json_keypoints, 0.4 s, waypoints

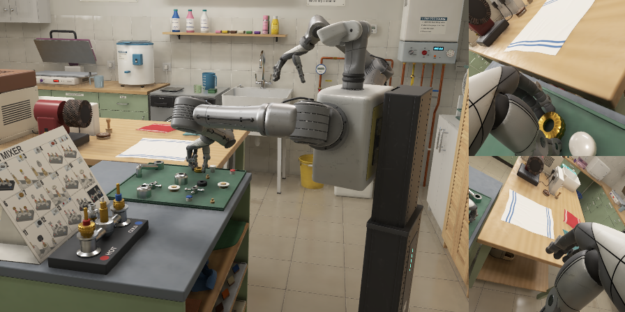R 445 -402 1237, 0 0 -100, 100 0 0, 104, tips 9 -10 133, 25 112 135, 7 113 135, -11 113 131. L 690 -96 885, 1 0 -100, -99 17 -1, 35, tips 14 -24 134, 26 -76 135, 7 -76 135, -11 -43 71. Base. Camera -352 1361 1464, 49 -82 -28, -86 -52 2
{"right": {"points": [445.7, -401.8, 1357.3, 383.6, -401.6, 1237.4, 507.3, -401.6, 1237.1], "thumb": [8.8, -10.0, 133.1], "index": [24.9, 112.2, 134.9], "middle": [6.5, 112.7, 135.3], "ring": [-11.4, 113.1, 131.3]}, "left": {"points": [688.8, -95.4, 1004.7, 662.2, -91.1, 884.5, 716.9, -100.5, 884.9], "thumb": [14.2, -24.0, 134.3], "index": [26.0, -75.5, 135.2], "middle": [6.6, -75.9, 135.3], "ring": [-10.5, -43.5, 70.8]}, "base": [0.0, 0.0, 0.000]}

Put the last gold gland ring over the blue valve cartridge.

{"right": {"points": [445.6, -401.9, 1357.2, 383.6, -401.8, 1237.3, 507.3, -401.8, 1237.1]}, "left": {"points": [688.3, -95.3, 1008.4, 670.6, -92.6, 888.3, 707.2, -98.9, 888.5], "thumb": [16.5, -53.1, 126.0], "index": [23.8, -60.5, 132.0], "middle": [6.6, -62.3, 130.9], "ring": [-10.5, -43.5, 65.5]}}
